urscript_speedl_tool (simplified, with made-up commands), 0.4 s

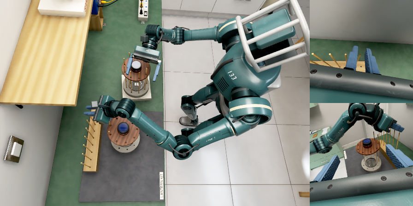R 6 766 452, -23 28 -93, -97 0 24, 110. L -216 834 305, -80 58 14, 18 1 98, 18. Base. Camera 1972, 8 92 39, 100 -9 0

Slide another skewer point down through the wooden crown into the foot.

right: speedl(in_tool([0.000, 0.000, 0.000, 0.00, 0.00, 0.00]), a=5)
right: rq_move(0)
left: speedl(in_tool([-0.047, 0.001, 0.048, 0.00, 0.00, 0.00]), a=5)
left: rq_move(214)
set_base([0.000, 0.000, 0.000])
